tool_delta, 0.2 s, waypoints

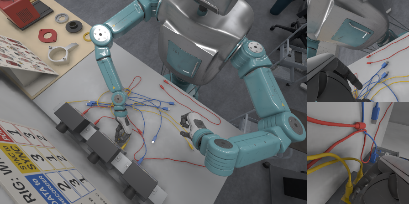R -154 767 92, -56 53 -64, 80 12 -59, 0, tips 15 44 122, 16 56 124, 6 44 71. L 136 556 115, -31 95 1, -5 0 -100, 12, tips 15 -28 124, 15 -66 126, 6 -43 74. Base. Camera 809, 4 93 37, 100 -4 0

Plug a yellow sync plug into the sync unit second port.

R502499502500500500501t501501500i500497499m500500500 L500501500500500500501t500500500i500500500m500499500 B500500500
